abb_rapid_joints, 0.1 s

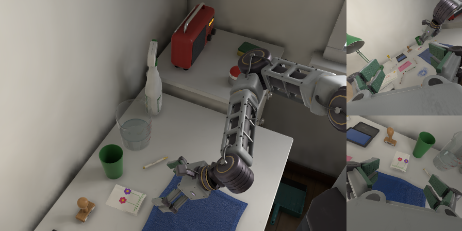R joints 14 69 -34 139 14 -96 -88, 479 -364 120, 59 -46 -66, -62 -78 0, 112. L joints -8 35 -6 139 81 -45 134, 448 64 252, 45 -89 -12, -89 -43 -16, 112. Torso joints 264. Camera 654 142 1013, -24 -62 -74, -94 34 2
T_ROB_R: MoveAbsJ [13.8,69.2,-34.5,139.4,13.5,-96.1,-88.4], vmax, fine, tool0;
T_ROB_R: g_MoveTo 112.0;
T_ROB_L: MoveAbsJ [-8.0,35.0,-6.2,139.5,81.3,-45.2,134.2], vmax, fine, tool0;
T_ROB_L: g_MoveTo 112.0;
Set_torso [264.4];

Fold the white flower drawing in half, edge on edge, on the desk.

T_ROB_R: MoveAbsJ [14.3,68.5,-34.9,139.4,13.0,-97.0,-88.9], vmax, fine, tool0;
T_ROB_L: MoveAbsJ [-8.0,34.9,-6.1,139.5,81.4,-45.2,134.1], vmax, fine, tool0;
